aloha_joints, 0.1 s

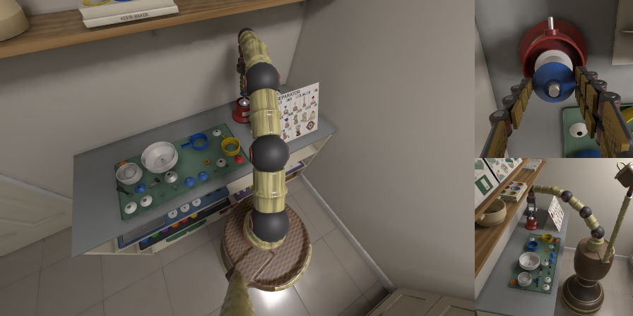R joints 37 45 10 46 0 79 -112, 660 -467 204, -1 0 -100, -97 25 1, 57. Torso joints 143. Base. Camera 31 140 821, 40 -35 -85, -66 -75 0
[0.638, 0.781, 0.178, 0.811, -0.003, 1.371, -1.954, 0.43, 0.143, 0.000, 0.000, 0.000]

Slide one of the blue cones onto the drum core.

[0.638, 0.780, 0.181, 0.814, -0.003, 1.365, -1.954, 0.38, 0.143, 0.000, 0.000, 0.000]
